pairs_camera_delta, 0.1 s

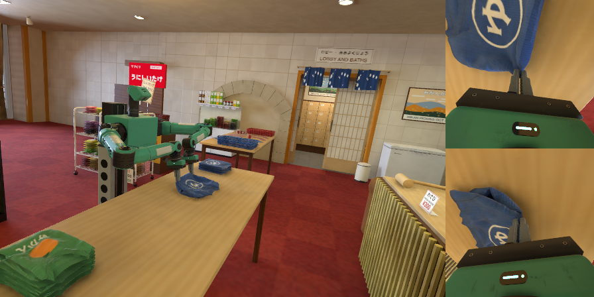R -284 194 1554, 9 99 13, -93 3 36, 4. L -218 168 1716, 9 99 13, -93 4 37, 4. Base. Camera 593, 10 -97 -20

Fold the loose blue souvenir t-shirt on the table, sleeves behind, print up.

R: position x=-15 y=+11 z=+8 rotation rx=-0.5 ry=+0.5 rz=-1.2 grip=+2 | L: position x=-16 y=+11 z=+8 rotation rx=-0.8 ry=+0.2 rz=-1.2 grip=-4 | base forward=+0 left=+0 turn_left=+0.0
